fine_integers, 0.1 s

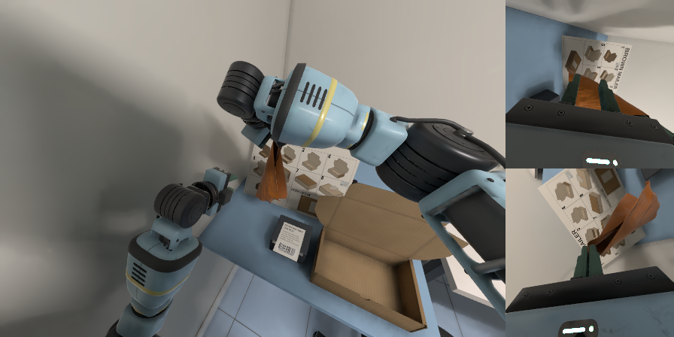R 610 -72 1124, 52 -45 -73, -42 61 -67, 2. L 562 67 994, 80 -35 -49, 39 -31 87, 35. Base. Camera 183 1 1359, 78 0 -63, 0 -100 0
60967,-7183,112399,-8612,24769,-8987,190,56218,6743,99350,18931,10705,7617,3457,0,0,0

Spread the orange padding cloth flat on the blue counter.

61017,-7217,112374,-8595,24773,-8987,0,56183,6756,99272,18955,10722,7594,3457,12,-1,0
